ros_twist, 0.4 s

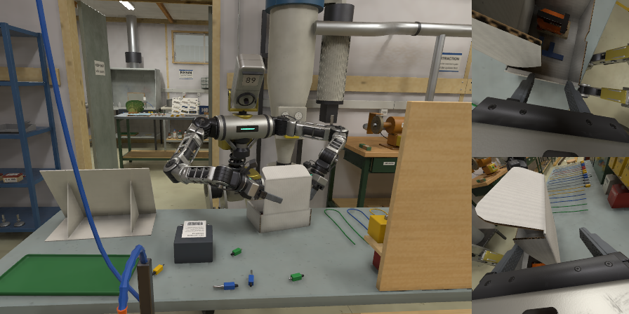R 522 -67 156, 0 91 -42, 100 0 0, 110. L 449 120 84, -2 -51 -86, -100 3 0, 60. Base. Camera 1406 -538 550, -91 34 -25, 34 94 2

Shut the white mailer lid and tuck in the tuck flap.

right_twist: {linear: {x: -0.078, y: -0.015, z: 0.052}, angular: {x: -0.31, y: 0.01, z: -0.08}}
right_gripper: {position: 0.110}
left_twist: {linear: {x: 0.000, y: 0.000, z: 0.000}, angular: {x: 0.00, y: 0.00, z: 0.00}}
left_gripper: {position: 0.060}
cmd_vel: {linear: {x: 0.000, y: 0.000}, angular: {z: 0.000}}
